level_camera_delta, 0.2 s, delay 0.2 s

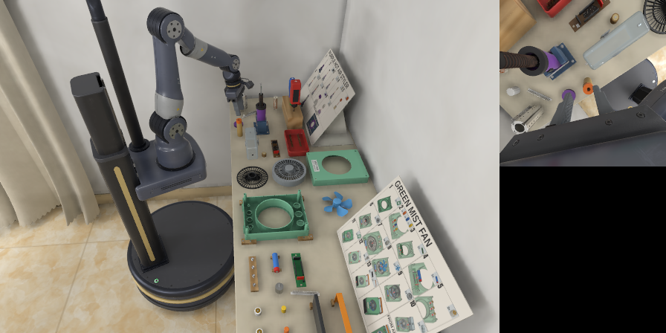R -70 869 1304, 15 99 -4, -27 0 -96, 40. Base. Camera 1764, -2 68 73, 100 3 0

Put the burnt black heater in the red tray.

R519459532480511444500 B500500500
